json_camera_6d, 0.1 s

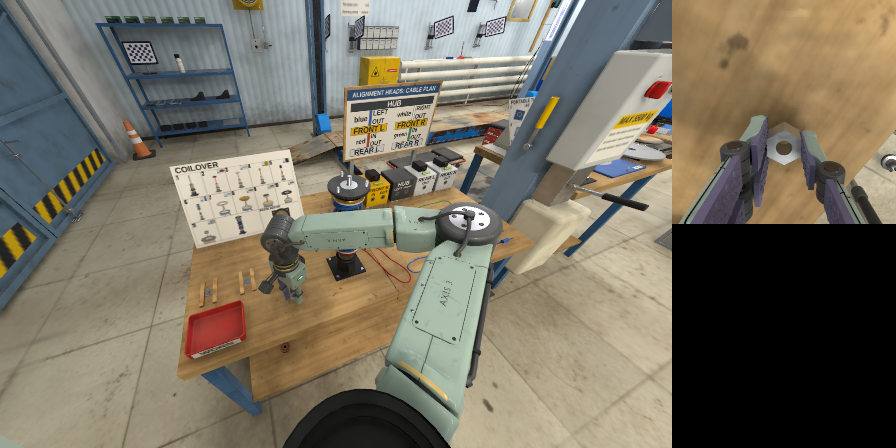R -123 208 657, 0 75 66, 79 40 -46, 25. Base. Head 17 41. Camera 623, 0 -76 -66
{"arm": {"position": [-0.123, 0.208, 0.657], "rotation": [0.615, -0.519, 0.593, 0.789, 0.404, -0.464], "gripper": 0.025}, "base": [0.000, 0.000, 0.000], "head": [0.300, 0.714]}

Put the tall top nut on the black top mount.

{"arm": {"position": [-0.120, 0.177, 0.633], "rotation": [0.612, -0.521, 0.595, 0.791, 0.402, -0.461], "gripper": 0.014}, "base": [0.000, 0.000, 0.000], "head": [0.297, 0.714]}
